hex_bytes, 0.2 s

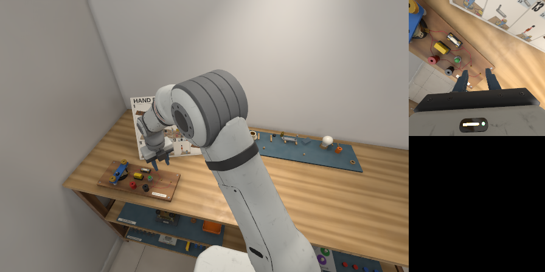R -177 625 458, 0 100 0, 82 0 57, 40. Base. Camera 730, 0 71 71, 100 0 0

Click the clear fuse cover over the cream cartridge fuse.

75BA387A57FA7FD93FA24800800800
